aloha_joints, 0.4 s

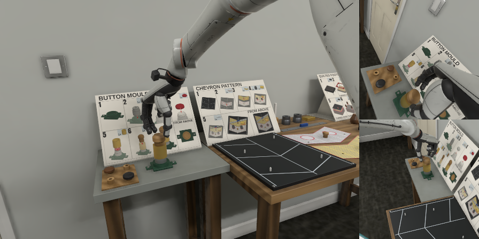R joints 16 23 85 11 47 -51, 746 -113 145, 0 0 -100, 99 17 0, 56, tips 21 27 177, 34 104 178, 8 104 178, -14 60 82, -31 58 75. Torso joints 398. Camera 117 244 373, 78 -57 -26, -60 -80 -6
[0.273, 0.407, 1.479, 0.195, 0.817, -0.899, 0.41, 0.021, 0.027, 0.177, 0.034, 0.104, 0.178, 0.008, 0.104, 0.178, -0.014, 0.060, 0.082, -0.031, 0.058, 0.075, 0.398]

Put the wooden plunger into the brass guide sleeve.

[0.288, 0.201, 1.603, 0.141, 0.916, -0.898, 0.66, 0.021, 0.011, 0.177, 0.034, 0.122, 0.178, 0.008, 0.122, 0.178, -0.014, 0.058, 0.091, -0.030, 0.057, 0.081, 0.398]
